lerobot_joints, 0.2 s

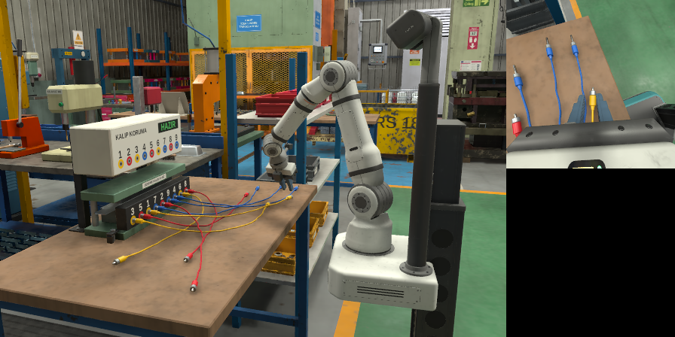R joints 27 13 125 -47 46 115, 384 -297 913, -16 -52 -84, -96 28 0, 21. Torso joints 402. Base. Camera 54 1419 1381, 26 -94 -22, -96 -26 -1
{"j1.pos": 26.9, "j2.pos": 13.1, "j3.pos": 125.2, "j4.pos": -47.2, "j5.pos": 46.1, "j6.pos": 114.6, "grip.pos": 19, "t1.pos": 401.8, "forward.pos": 0.0, "left.pos": 0.0, "turn_left.pos": 0.0}

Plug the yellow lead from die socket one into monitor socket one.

{"j1.pos": 27.5, "j2.pos": 16.1, "j3.pos": 124.5, "j4.pos": -47.1, "j5.pos": 46.9, "j6.pos": 119.9, "grip.pos": 19, "t1.pos": 401.8, "forward.pos": 0.1, "left.pos": 0.0, "turn_left.pos": 0.0}
